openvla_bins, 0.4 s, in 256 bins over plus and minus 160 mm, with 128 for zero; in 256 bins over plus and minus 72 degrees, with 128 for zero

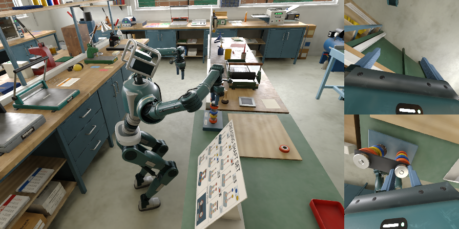R 266 -80 1255, 4 84 54, 34 50 -80, 34. L 69 -333 1714, 4 84 54, -31 -50 81, 110. Base. Camera 807, -4 -84 -54

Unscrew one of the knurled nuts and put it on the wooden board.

128 128 128 124 56 82 52 128 128 128 128 128 128 255 128 128 128
